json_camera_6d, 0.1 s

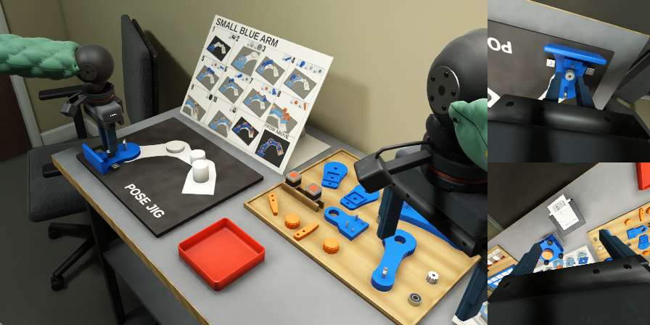R 192 108 478, -1 82 58, -42 -53 74, 110. L -328 -45 1098, -1 81 58, -66 -44 61, 26. Base. Camera 663, 1 -81 -58
{"right": {"position": [0.192, 0.108, 0.478], "rotation": [-0.909, 0.236, -0.343, -0.416, -0.527, 0.741], "gripper": 0.110}, "left": {"position": [-0.328, -0.045, 1.098], "rotation": [-0.753, 0.380, -0.537, -0.658, -0.443, 0.609], "gripper": 0.026}, "base": [0.000, 0.000, 0.000]}

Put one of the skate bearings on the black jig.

{"right": {"position": [0.192, 0.108, 0.477], "rotation": [-0.909, 0.237, -0.342, -0.416, -0.527, 0.741], "gripper": 0.110}, "left": {"position": [-0.308, -0.060, 1.079], "rotation": [-0.759, 0.376, -0.532, -0.651, -0.445, 0.615], "gripper": 0.036}, "base": [0.000, 0.000, 0.000]}
